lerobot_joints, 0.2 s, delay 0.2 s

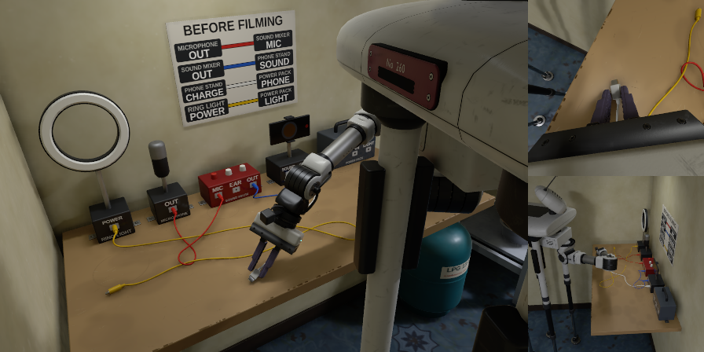R joints 17 99 -106 144 -109 39 161, 355 342 23, -26 53 -81, 51 78 35, 19. Torso joints 634. Base. Camera -315 352 583, 90 -5 -44, -9 -99 -7
{"j1.pos": 17.1, "j2.pos": 98.6, "j3.pos": -106.0, "j4.pos": 144.2, "j5.pos": -108.7, "j6.pos": 38.6, "j7.pos": 161.0, "grip.pos": 17, "t1.pos": 634.5, "forward.pos": 0.0, "left.pos": 0.0, "turn_left.pos": 0.0}

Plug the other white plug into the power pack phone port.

{"j1.pos": 16.3, "j2.pos": 98.9, "j3.pos": -106.1, "j4.pos": 143.1, "j5.pos": -106.5, "j6.pos": 38.4, "j7.pos": 159.8, "grip.pos": 17, "t1.pos": 634.5, "forward.pos": 0.0, "left.pos": 0.0, "turn_left.pos": 0.0}
